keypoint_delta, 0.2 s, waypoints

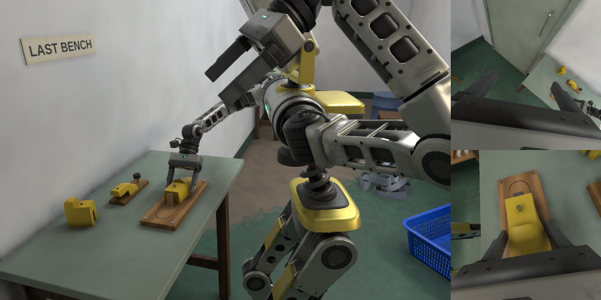R -170 546 988, -20 76 -62, -95 0 30, 77. L -9 91 482, -74 66 -9, -20 -9 98, 110. Base. Camera 592, -1 38 92, 100 2 0

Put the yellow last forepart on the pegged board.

R500504500490499503509499497 L500499500 B500500500
